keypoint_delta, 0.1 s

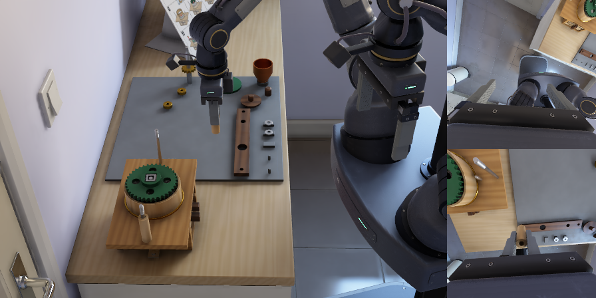R -53 881 1154, 1 100 0, 5 0 100, 19. L 211 577 720, 0 100 0, -25 0 97, 110. Base. Camera 1070, -2 65 76, 100 4 0

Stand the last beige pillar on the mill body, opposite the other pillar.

R453473483501499520499499482 B500500500
